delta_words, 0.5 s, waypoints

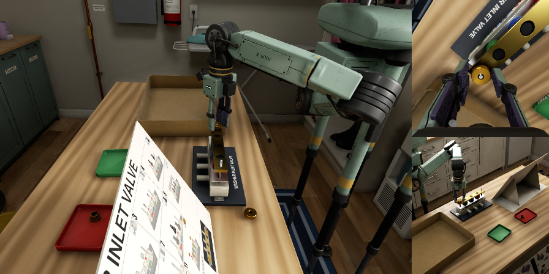R 49 376 706, 0 100 0, -70 0 -71, 36. Base. Camera 1383, 2 52 85, 100 -4 0

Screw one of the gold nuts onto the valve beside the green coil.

R right 0 ccw 62
